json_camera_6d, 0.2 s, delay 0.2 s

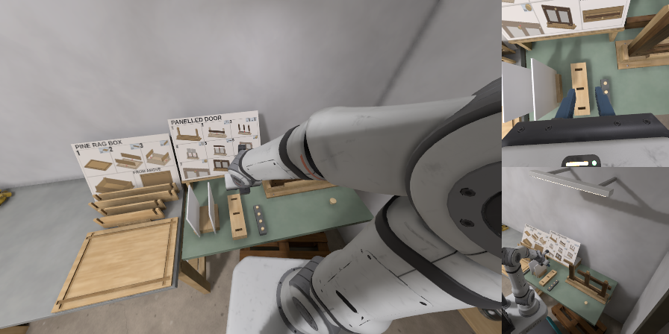R -34 71 624, -10 31 94, 98 -13 14, 34. Base. Camera 766, 0 -68 -73
{"arm": {"position": [-0.034, 0.071, 0.624], "rotation": [-0.166, -0.941, 0.295, 0.981, -0.129, 0.143], "gripper": 0.034}, "base": [0.000, 0.000, 0.000]}

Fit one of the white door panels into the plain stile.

{"arm": {"position": [-0.130, 0.098, 0.601], "rotation": [-0.163, -0.940, 0.300, 0.981, -0.121, 0.153], "gripper": 0.034}, "base": [0.000, 0.000, 0.000]}
